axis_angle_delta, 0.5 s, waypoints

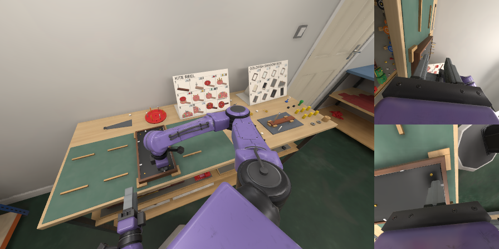R 393 -166 43, -1 1 -100, -91 41 1, 0. L 368 0 90, 90 -42 -8, 7 -3 100, 40. Base. Head -43 45. Camera 109 -55 623, 52 -48 -71, -68 -73 0

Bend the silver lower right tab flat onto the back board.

right position: 2.1 -7.6 1.8; rotation: 0.45 -0.89 0.03 0.3
left position: 0.0 0.0 0.0; rotation: -0.22 -0.78 0.58 0.5
base: 0.0 0.0 0.0
head: 0.8 -0.1
